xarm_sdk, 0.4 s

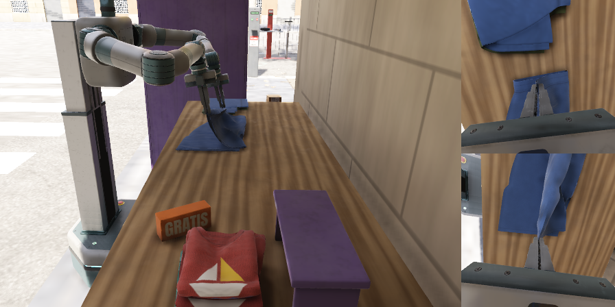R 515 -190 177, 18 0 -98, 98 3 18, 2. L 550 241 87, 22 1 -97, 97 3 22, 6. Base. Camera 683 -1667 593, -4 92 -38, 100 5 1
right.set_servo_cartesian([514.8, -190.4, 177.0, 169.4, 0.3, 91.6])
right.set_gripper_position(15)
left.set_servo_cartesian([550.4, 241.4, 87.1, 167.1, 0.0, 91.6])
left.set_gripper_position(40)
base.move(0.0, 0.0, 0.0)

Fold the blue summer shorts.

right.set_servo_cartesian([461.1, -192.8, 123.7, 167.7, 0.2, 91.7])
right.set_gripper_position(0)
left.set_servo_cartesian([535.0, 239.9, 64.7, 162.8, 0.1, 91.6])
left.set_gripper_position(48)
